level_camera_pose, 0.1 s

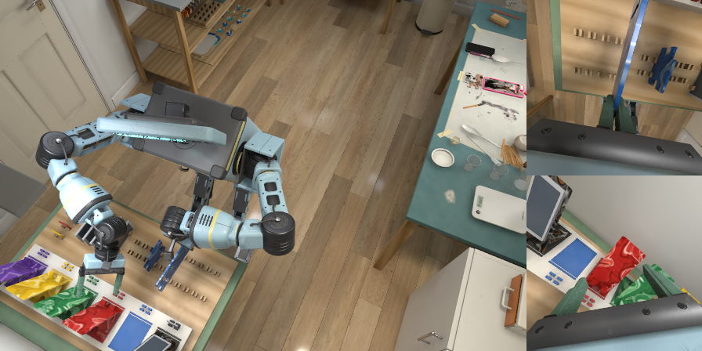R -526 1208 306, -28 65 -71, -78 -58 -22, 98. L -278 1251 472, -3 100 2, -88 -4 48, 5. Base. Camera 1417, -1 86 51, 100 1 0
R369802326472565429422442478098 L430813368497600502412496548005 B500500500

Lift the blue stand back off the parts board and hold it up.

R370799327474561425431434469098 L425807361488599508416486553000
